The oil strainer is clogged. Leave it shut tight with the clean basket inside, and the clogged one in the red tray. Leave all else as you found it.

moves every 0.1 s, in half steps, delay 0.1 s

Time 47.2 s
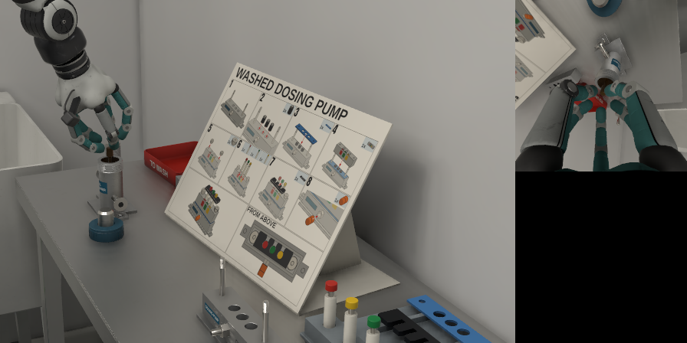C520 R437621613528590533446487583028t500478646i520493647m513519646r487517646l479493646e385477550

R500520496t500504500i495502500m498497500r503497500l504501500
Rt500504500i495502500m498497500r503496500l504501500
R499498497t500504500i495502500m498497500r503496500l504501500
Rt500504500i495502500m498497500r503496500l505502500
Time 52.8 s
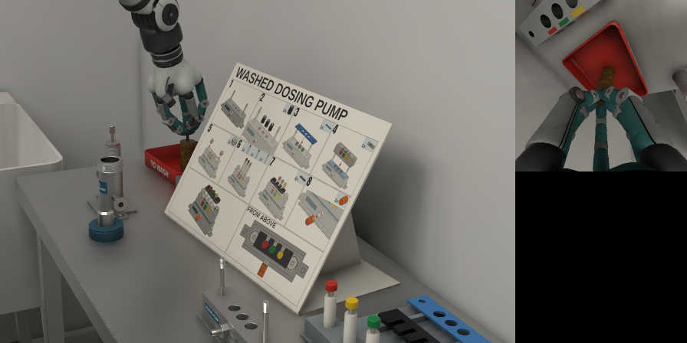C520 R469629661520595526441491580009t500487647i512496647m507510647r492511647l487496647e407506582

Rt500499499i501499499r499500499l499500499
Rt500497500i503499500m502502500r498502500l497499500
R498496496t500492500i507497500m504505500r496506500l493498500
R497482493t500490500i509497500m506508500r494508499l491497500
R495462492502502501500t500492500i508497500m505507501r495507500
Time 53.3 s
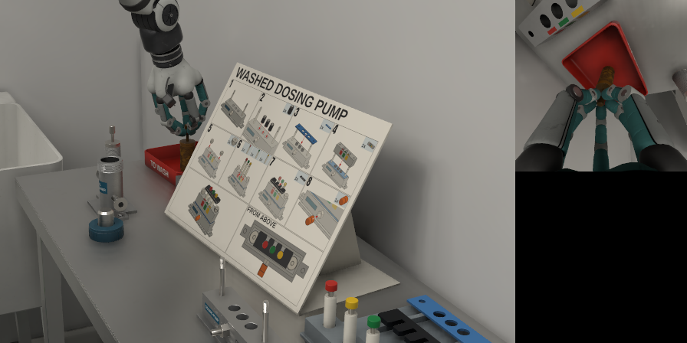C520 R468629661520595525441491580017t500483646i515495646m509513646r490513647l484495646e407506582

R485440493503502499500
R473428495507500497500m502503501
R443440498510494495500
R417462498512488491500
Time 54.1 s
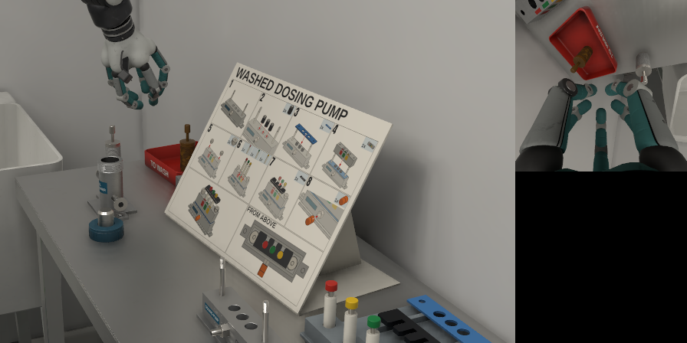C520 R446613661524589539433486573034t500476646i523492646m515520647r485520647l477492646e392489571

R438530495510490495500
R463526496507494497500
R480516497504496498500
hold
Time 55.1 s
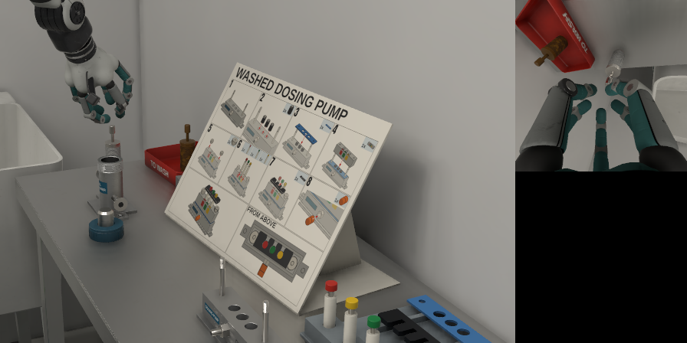C520 R431620660525584549426483566034t500476646i523492646m515520647r485520647l477492646e387488572

R499522497t500504500i496502500m497495499r503496500l504501500
R498532499t500504500r503496500
R498534499t500504500i496501500m497497500r503496500l504501500
R499532497500500500500t500504500i496501500m497497500r503496499l504501500
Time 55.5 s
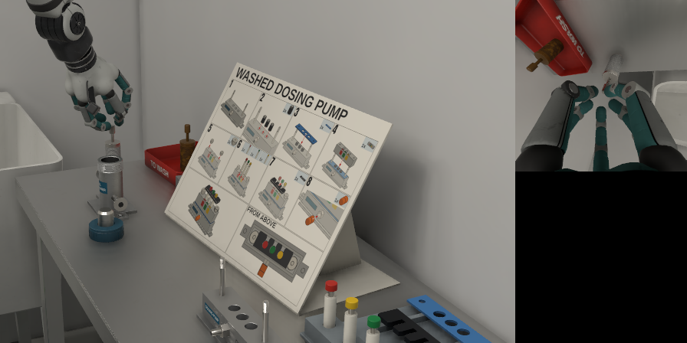C520 R431625661524584549426483566025t500480646i520494646m512516646r488516647l480493646e388490575

R499524497t500504500i496501500m497497500r503496499l504501500
R499512497t500504500i496502500m497496500r503496500l504502500
Rt500504500i495502500m498496500l504502500
Rt500504500i495501500m498496500r503496500l504502500
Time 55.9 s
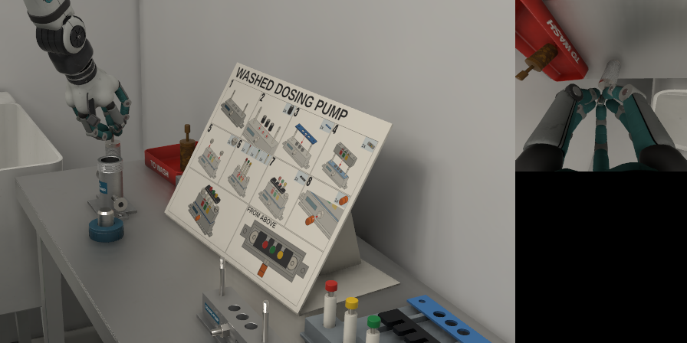C520 R431630661524584548427483566015t500485646i516495647m509512647r491512647l484495647e390493579

Rt500505500i495501500m497496500r503496500l505501500
Rt500501500i500500499m497496500r500499499l501500500
Rt500501499i496501498m499498499r502497498l503501498
Rt500505497i492503496m496495496r506492495l508503496
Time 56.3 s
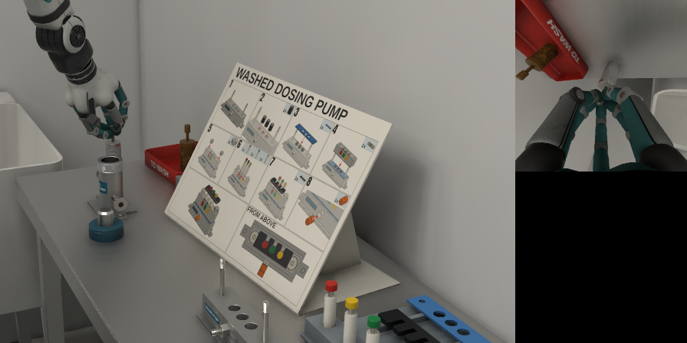C520 R431630661524584548427483566010t500487647i514496647m507510648r492511648l486495648e390493579

Rt500509495i488504494m494492493r508489493l512504493
Rt500509495i487504493m493490492r509488492l513504492
hold
R499496497r508489492l512504493
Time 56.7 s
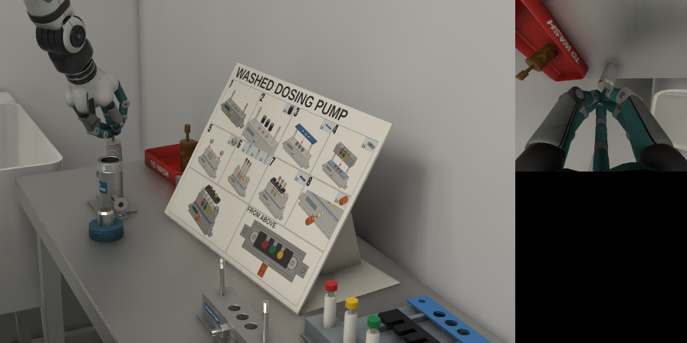C520 R431630661524584548427483566008t500488646i512496647m507509646r493510647l487496646e390493579

R500482496
R500464496
R502438489501504503500
R501420482499506506500
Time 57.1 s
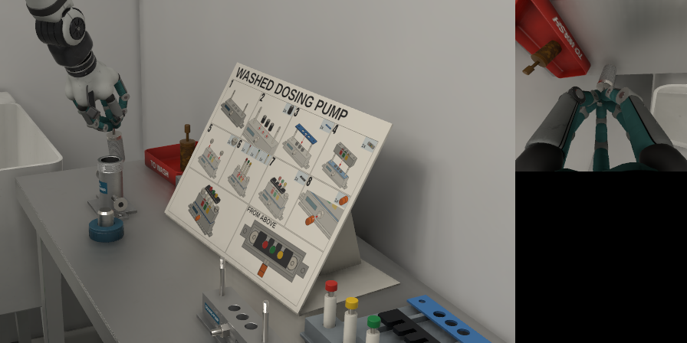C520 R431625660524584548427483566007t500488646i512496647m507508646r493510646l488496646e389491576

R503408476496508507500r506489493
R504408470496508507500
R508422449497510505500
R509440428495512504500
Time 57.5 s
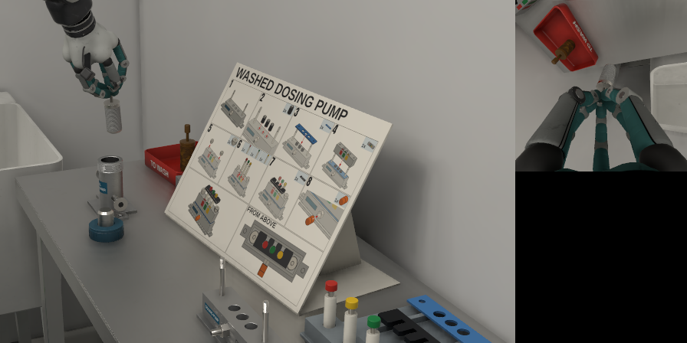C520 R432606655523586545432481571007t500488646i512496647m507509646r493510646l488496646e384482564

R511464413493512503500
R513484405493512503500
R515496402495510501500
R515502402495510501500
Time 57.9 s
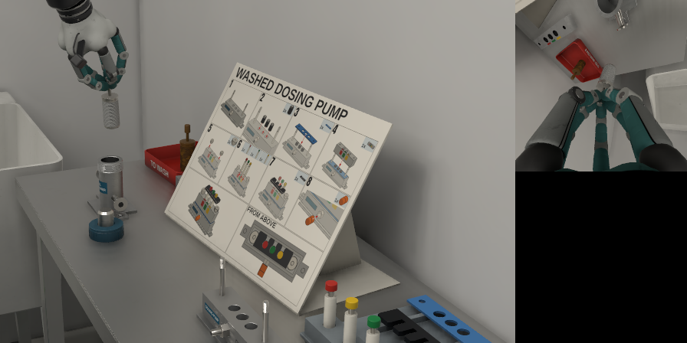C520 R434600636525589539439483577007t500488646i512496647m507508646r493510646l488496646e379475550

R512506407493510500500
R510508415493510500500
R508508432495508501500
R508506453
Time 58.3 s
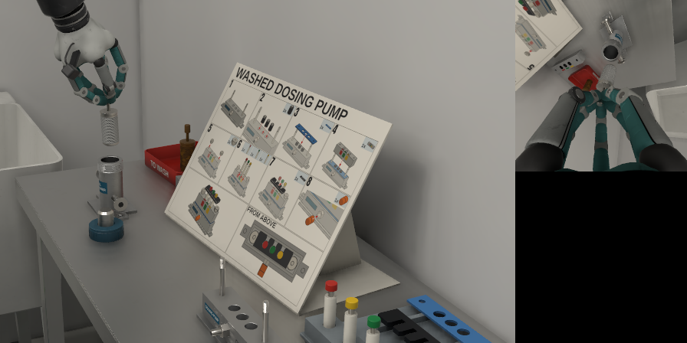C520 R437601617527590534445486582007t500488646i512496647m507508646r493510646l488496646e375473540

R505504477497502501500
R501500491498502499500
hold
hold
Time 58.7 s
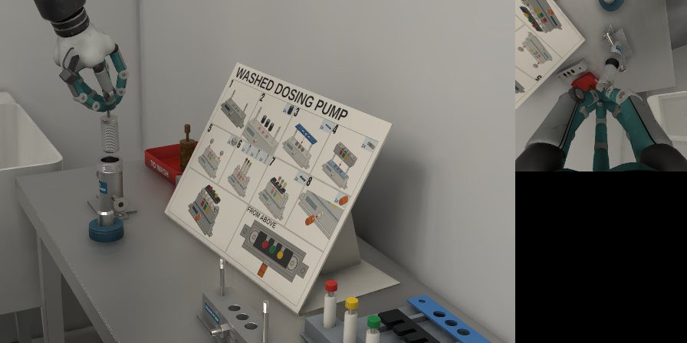C520 R438602612527591532446487583007t500488646i512496647m507508646r493510646l488496646e374473538

hold
Rt500509495m493492494r506489493l510505494
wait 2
R499506497498500503500
R501516498494500506500
R501520498
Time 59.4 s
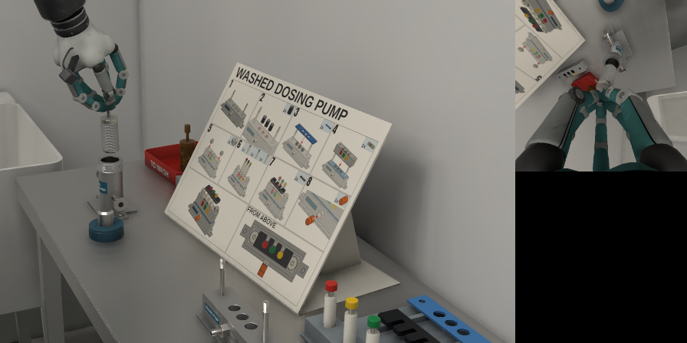C520 R438603612527591531446487583007t500488646i512496647m507509646r493510646l488496646e375473539

R501522498499500502500
R499530497
R499538497
R499544497
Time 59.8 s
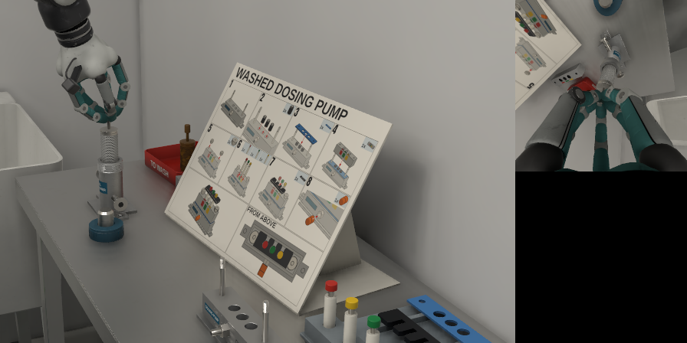C520 R438609612525592529447488584007t500488646i512496647m507509646r493510646l488496646e379474543

R499546497
R499548497
R499544497
R499534497
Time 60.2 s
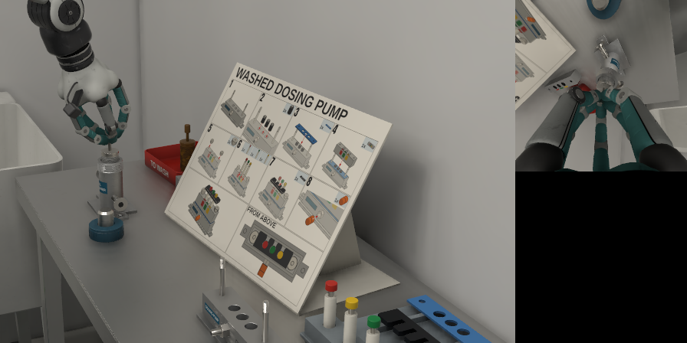C520 R438619612525592529447488584007t500488646i512496647m507509646r493510646l488496646e385477550

R499522497
R498510496
R499502497r505489494
hold
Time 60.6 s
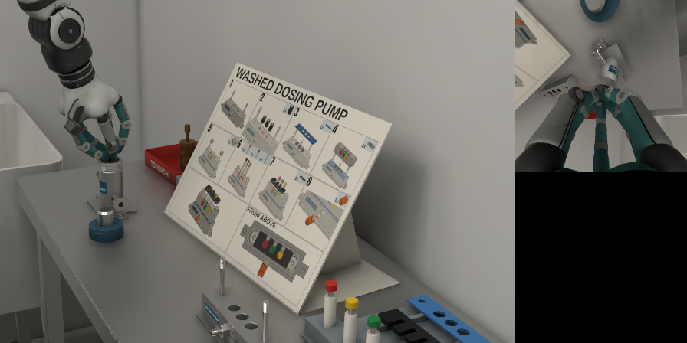C520 R438625613525592529447488584007t500488646i512496647m507509646r493510646l488496646e388479555

R500498496
hold
hold
R499498497498498499500t500507496i492502495m495493495r504492495l508503495
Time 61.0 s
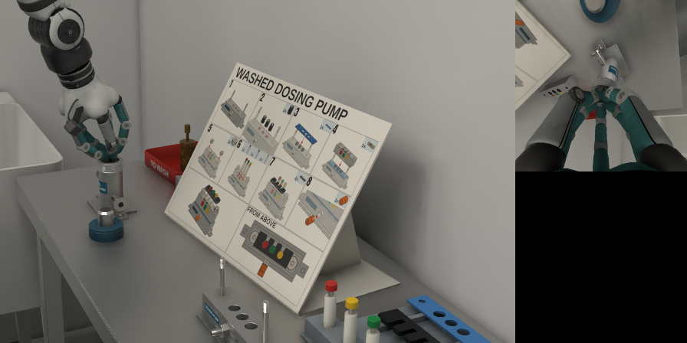C520 R438625612525592529447488584007t500488646i511496646m506509646r493510647l488496646e388479555

R499498497498496499500t500502499i497501499m498498499r502497499l503501499
R499498497499496497500t500499500i501500500m500501500r500501500l499500500
hold
Rm500500499r500500499
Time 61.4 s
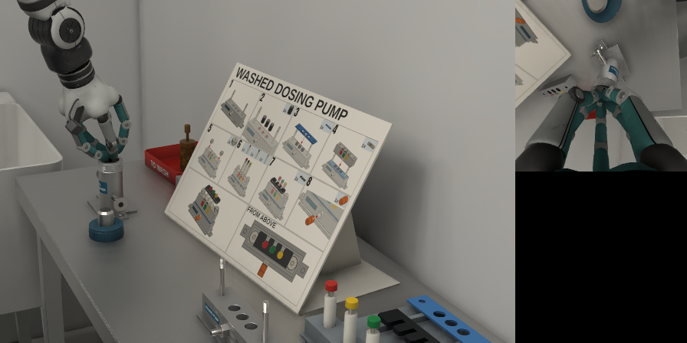C520 R438625612525592529445489583010t500487647i512496647m507510646r492511648l487496647e388479555

R499496497t500499499i501500499m501500499r499500499l499500499
R499482497t500497500i503499500m502502500r498502500l497499500
R500464496499502502500t500493500i508497500m505506500r495506500l493498500
R503450480496502502500t500490500i510497500m506509500r494508499l491497500
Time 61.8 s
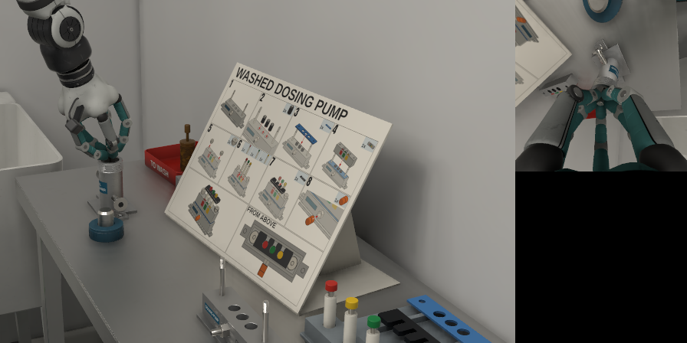C520 R438624612525592529444489582013t500485646i514496646m508511646r491512647l485495646e387479554

R504448463492498505500t500489500i511496500m507510500r494509499l489496500
R507468434483492508500t500489500i510496500m507510501r494509500l489496500
R509496412475486510500l493498501
R513522410473482514500
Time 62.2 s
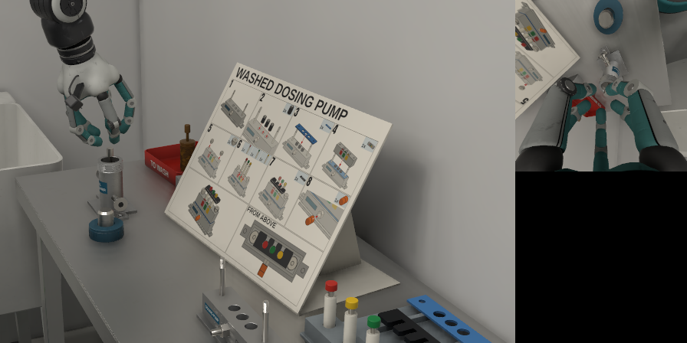C520 R438615604521595523443493582037t500473646i525492646m515521646r485521646l474492646e382475545

R511542420475480515500
R507560439476480516500
R506570455480482518500
R504562470486486515500
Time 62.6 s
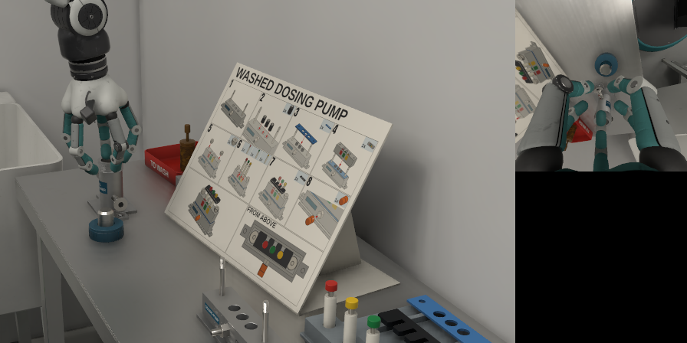C520 R440623587508599507432500573046t500469646i529490646m518525647r482524647l470491647e390477547

R501544482492490509500
R499520490495496504500
hold
hold
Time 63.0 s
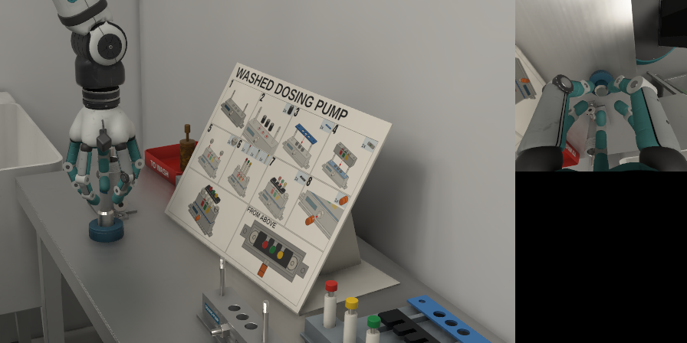C520 R441633583500600500427500568046t500469646i529490646m518525647r482525647l470491647e399483552

hold
hold
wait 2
R498508499t500503500i497501500m498497500r502497500l504501500
R498520499t500504500i496502500m497496500r503496500l506501500
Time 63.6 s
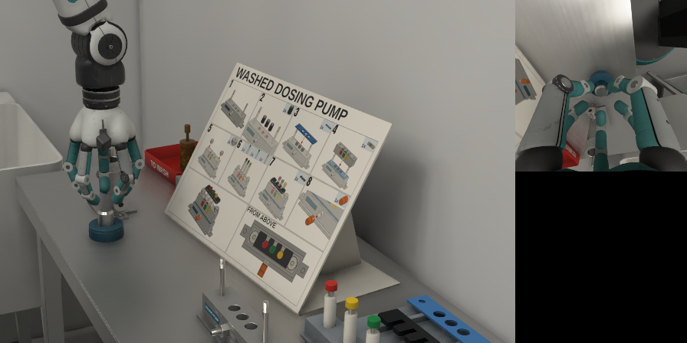C520 R441633583500600499427500568046t500469646i529490646m518525647r482525647l470491647e399483552

R498530499t500504500m497496500r503496500
R498536499t500504500i496502500m497496500r503496500l506502499
R498532499t500504500i496501500m497496500r503496500l506502499
R498524499t500504500i496501500m497496500r503496500l505502500
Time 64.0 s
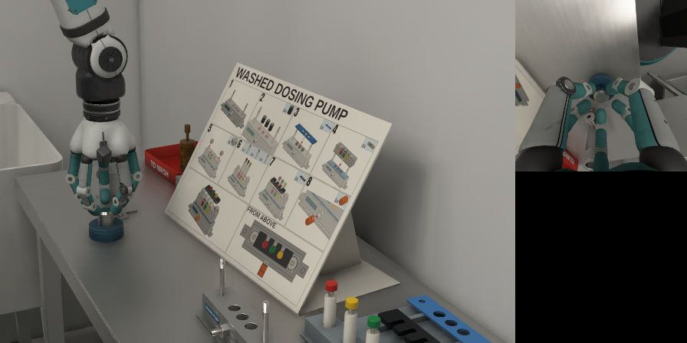C520 R441640583499600499427500568036t500474646i525492646m515521647r485520647l476492647e404486556

R499512497t500504500i496501500m497495500r503496500l504502500
R499502497t500504500i496502500m497495500r503496500l504502500
Rt500504501i496502500m496495500r503496500l505502500
Rt500504500i495502500m499500499r501499499l500500499
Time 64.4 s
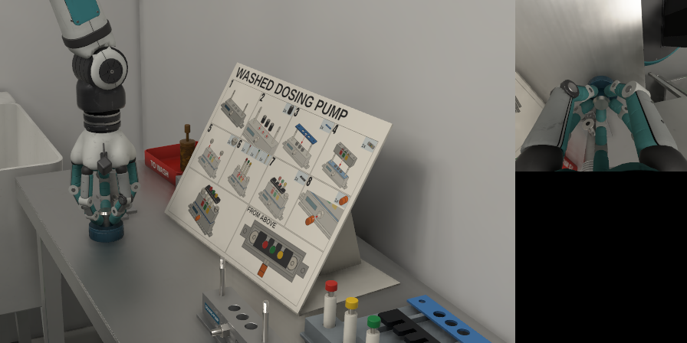C520 R441643584500600500427500568025t500479646i521493647m512516647r488516647l481494647e406488558

Rt500502499i496501498m496495497r503496497l505502497
Rt500506496i491503495m492490493r507491494l511504494
Rt500509494i486504491m490485490r510486491l516505491
Rm490486490l516505491
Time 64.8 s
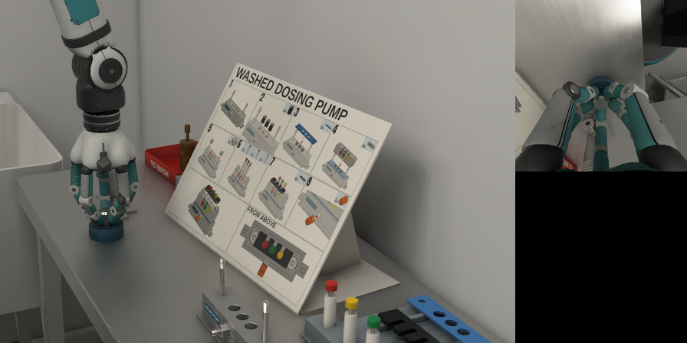C520 R441643584500600499427500568023t500480646i519494647m511515647r489515647l482494647e406488558

Rt500509495l516506491
Rm490487492
hold
hold
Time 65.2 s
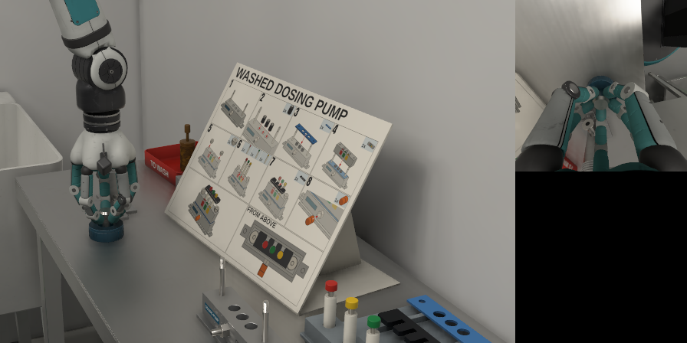C520 R441643584500600500427500568021t500481646i518494646m511514647r489514646l482494646e406488558

R499480497500498500500
R498464499500494500500
R499454502500484500500
R499450502500474500500
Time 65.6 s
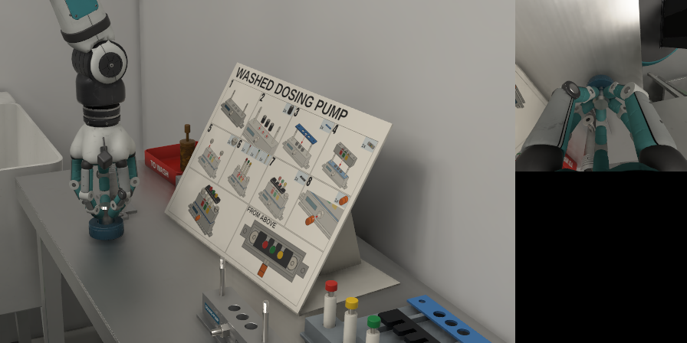C520 R441640584500600499426500567021t500481646i518494646m511515647r489514646l482494646e404486556

R501448503500468500500
R498446503500466500500
R500446504500466500500
R500446504500466500500
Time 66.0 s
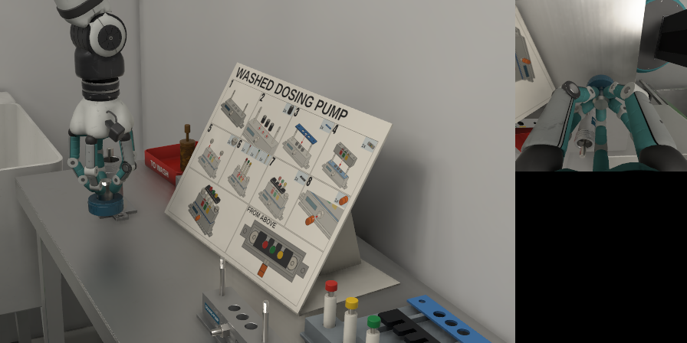C520 R440629585500600499413500549021t500481646i518494646m511515647r489514646l482494646e396481551

R500446504500464500500
R498446503502464501500
R498448503502466501500
R499452506500466500500
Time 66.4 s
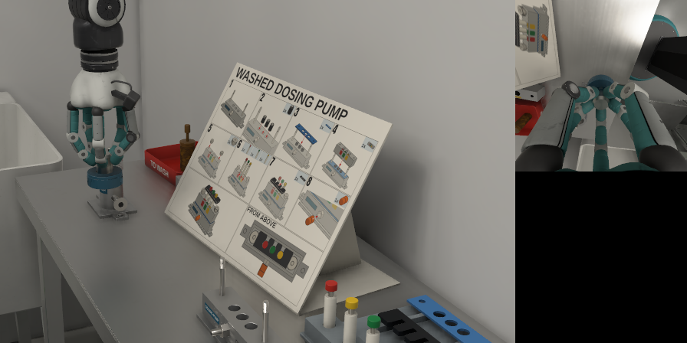C520 R440617586500600500403500523021t500481646i518494646m511515647r489514646l482494646e389477546

R499460513500466500500
R498466522500466500500
R497476528500464500500
R497486536500464500500
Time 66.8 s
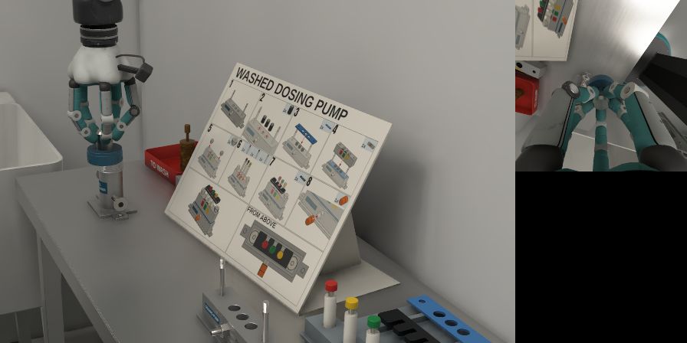C520 R440609590500600499400500498021t500481646i518494646m511515647r489514646l482494646e384475543

R496494542500466500500
R495498546500466500500
R494502548502466501500i487504493m489487491l515507491
R496502549502466501500
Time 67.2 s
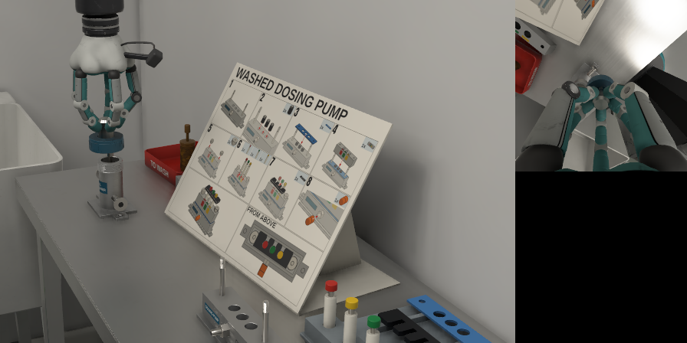C520 R439607599500600499404500471021t500481646i518494646m511515647r489514646l482494646e385476547

R495502546500466500500
R494502541500470500500
R496500530503478499500
R499498521503484499500
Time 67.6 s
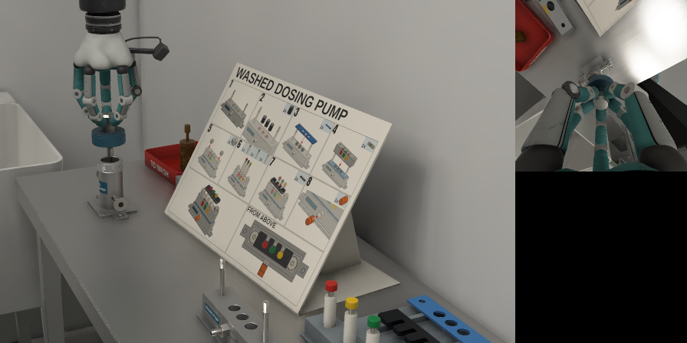C520 R438609610500600499414499448021t500481646i518494646m511515647r489515646l482494646e388479553

R499498509
R499498502500498500500
hold
hold
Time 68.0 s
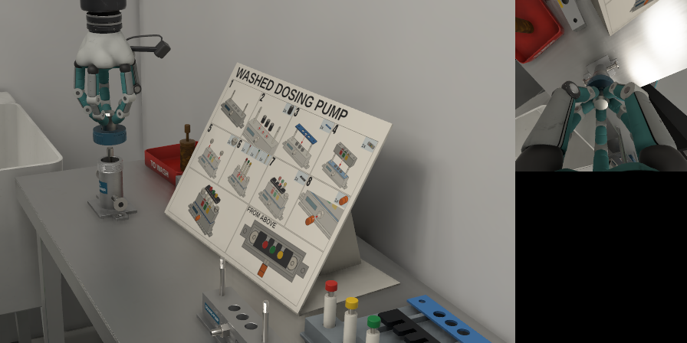C520 R438609613500600499418500442021t500481646i518494646m511515647r489515646l482494646e388479555

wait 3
R498510496
R498526496
R498536496
R499536497
